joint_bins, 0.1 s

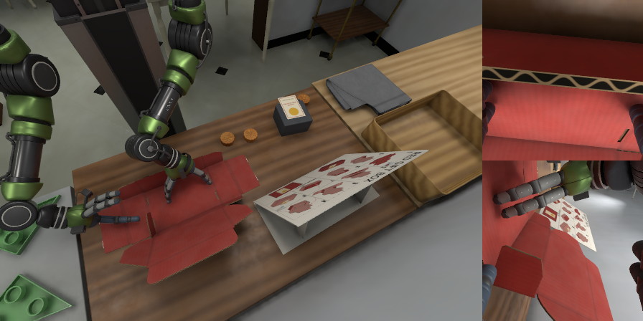R joints 28 -5 73 50 -81 -122, 415 -154 109, 25 97 -2, -14 5 99, 126, tips 0 -75 145, 12 74 146, -12 74 147. L joints -46 -2 78 -37 -95 -35, 394 27 18, 32 -4 -95, 1 100 -3, 126, tips 0 75 145, 12 -75 147, -12 -74 147. Torso joints 760. Base. Camera 700 57 736, -41 23 -88, 43 90 3

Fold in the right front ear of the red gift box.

140 127 129 121 116 117 255 128 128 128 128 128 128 128 128 128 128 128 128 128 128 128 239 128 128 129 128 128 128 128 128 128 128 128 128 128
